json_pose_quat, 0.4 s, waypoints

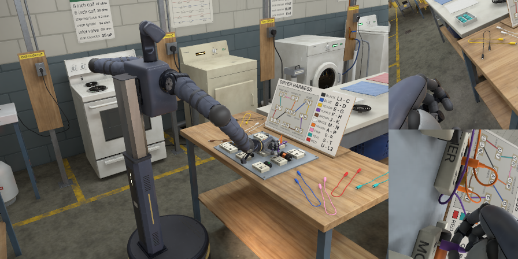R 465 -529 42, 64 -62 -45, 72 69 7, 0, tips 16 36 105, 19 56 107, 7 45 63, -10 43 56, -22 42 51. L 319 433 271, -6 -33 -94, -99 17 0, 13, tips 17 -27 106, 18 -67 108, 6 -44 74, -10 -40 66, -21 -39 60. Base. Camera -757 -1612 865, 50 78 -38, 82 -57 -8
{"right": {"position": [0.465, -0.529, 0.042], "rotation": [0.495, 0.349, 0.775, -0.180], "gripper": 0.000, "thumb": [0.016, 0.036, 0.105], "index": [0.019, 0.056, 0.107], "middle": [0.007, 0.045, 0.063], "ring": [-0.010, 0.043, 0.056], "little": [-0.022, 0.042, 0.051]}, "left": {"position": [0.319, 0.433, 0.271], "rotation": [0.132, 0.635, -0.753, 0.111], "gripper": 0.013, "thumb": [0.017, -0.027, 0.106], "index": [0.018, -0.067, 0.108], "middle": [0.006, -0.044, 0.074], "ring": [-0.010, -0.040, 0.066], "little": [-0.021, -0.039, 0.060]}, "base": [0.000, 0.000, 0.000]}

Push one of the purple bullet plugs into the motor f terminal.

{"right": {"position": [0.462, -0.530, 0.027], "rotation": [0.491, 0.348, 0.778, -0.181], "thumb": [0.021, 0.057, 0.092], "index": [0.024, 0.034, 0.091], "little": [-0.021, 0.041, 0.052]}, "left": {"position": [0.320, 0.432, 0.271], "rotation": [0.132, 0.635, -0.753, 0.110], "ring": [-0.010, -0.040, 0.065], "little": [-0.021, -0.039, 0.059]}}
